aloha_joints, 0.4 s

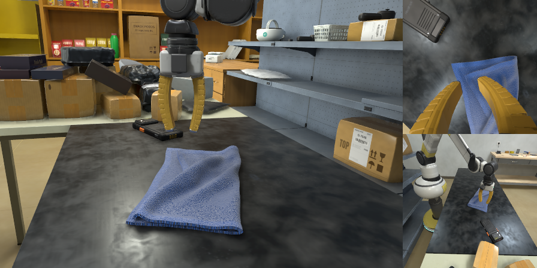R joints 32 44 134 1 91 -100, 550 -318 68, 0 2 -100, -93 37 1, 34. Torso joints 41. Camera 702 319 248, -28 -92 -28, -96 29 2
[0.553, 0.775, 2.334, 0.011, 1.581, -1.749, 0.31, 0.041]

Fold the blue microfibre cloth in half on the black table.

[0.551, 0.783, 2.344, 0.006, 1.581, -1.768, 0.30, 0.041]
